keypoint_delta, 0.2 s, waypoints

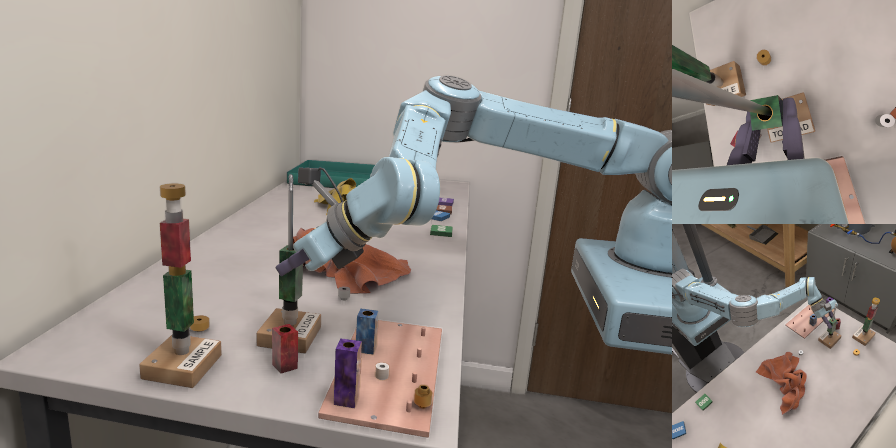R -52 282 751, -74 61 27, 35 1 94, 24. Base. Camera 399, 1 29 96, 100 -3 0

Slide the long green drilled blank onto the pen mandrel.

R499501498511500529495500483 B500500500
